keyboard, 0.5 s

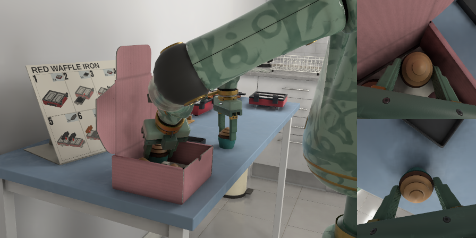R 175 346 1227, 6 100 1, -39 1 92, 60. L -43 332 968, -20 81 56, 94 -1 35, 55. Base. Camera 391, 1 24 97, 100 -3 0

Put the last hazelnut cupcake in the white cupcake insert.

R> f2 x1 L> f15 x1
